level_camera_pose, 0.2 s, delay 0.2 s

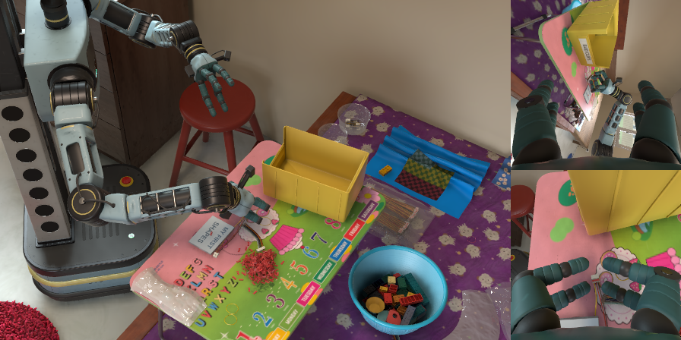R -12 1497 1221, 37 79 49, 78 2 -63, 14, tips 19 -15 109, 19 15 109, -19 15 109, -19 -15 109. L -92 1381 1496, 48 31 -82, 16 -95 -27, 112, tips 19 66 131, 19 -66 131, -19 -66 131, -19 66 131. Camera 2259, 0 75 67, 100 0 0
R497874555537579549578502437014t500500500i500500500m500500500r500500500 L477845624548531418516405473112t500500500i500500500m500500500r500500500

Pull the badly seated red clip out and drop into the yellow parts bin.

R498874557532577556587500450014t500501500m500501500
